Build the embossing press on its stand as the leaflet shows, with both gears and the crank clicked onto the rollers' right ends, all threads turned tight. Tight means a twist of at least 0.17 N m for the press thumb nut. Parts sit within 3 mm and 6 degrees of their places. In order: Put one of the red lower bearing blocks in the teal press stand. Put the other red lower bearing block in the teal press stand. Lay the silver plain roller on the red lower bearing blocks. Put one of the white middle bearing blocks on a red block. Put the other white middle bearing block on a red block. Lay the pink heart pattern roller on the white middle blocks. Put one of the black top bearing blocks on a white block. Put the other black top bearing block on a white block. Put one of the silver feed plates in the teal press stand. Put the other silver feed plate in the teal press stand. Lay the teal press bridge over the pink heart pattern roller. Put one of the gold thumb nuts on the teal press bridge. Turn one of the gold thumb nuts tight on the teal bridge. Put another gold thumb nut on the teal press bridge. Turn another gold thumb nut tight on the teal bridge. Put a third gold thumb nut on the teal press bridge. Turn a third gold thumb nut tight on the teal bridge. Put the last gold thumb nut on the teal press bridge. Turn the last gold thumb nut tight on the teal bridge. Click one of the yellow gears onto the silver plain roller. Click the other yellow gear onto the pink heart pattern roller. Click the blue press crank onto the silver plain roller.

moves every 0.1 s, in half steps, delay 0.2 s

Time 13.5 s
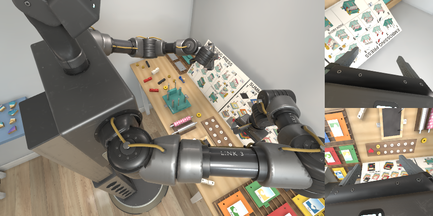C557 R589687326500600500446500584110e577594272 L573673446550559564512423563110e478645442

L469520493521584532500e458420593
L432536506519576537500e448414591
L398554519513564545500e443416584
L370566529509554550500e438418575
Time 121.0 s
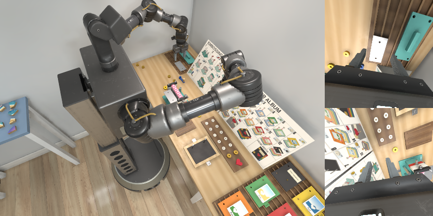C557 R582706395500600500405500468040e568613340 L530738519499600500590501544070e476639515

hold
hold
hold
L499508497
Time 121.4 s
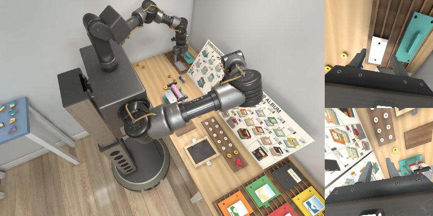C557 R582706395500600500405500468040e568613340 L530739519500600500590500544070e476639515

L502520494
L503536485
L506546480
L506548484
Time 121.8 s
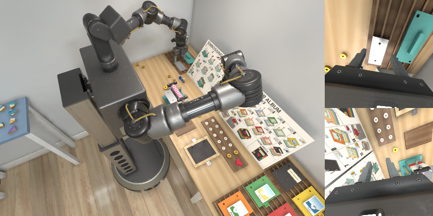C557 R582706395500600500405500468040e568613340 L530743518500600500590500544070e477642515

L503542492
L498530499
L498518499
L498510499
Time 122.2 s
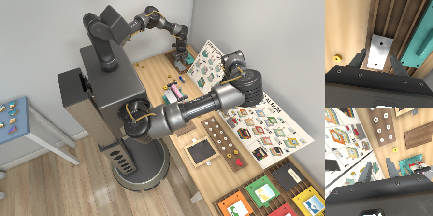C557 R582706395500600500405500468040e568613340 L531751516500600500590500544070e479648513

hold
hold
L502498501500500500460
L500498500500500500460
L500500500500500500460
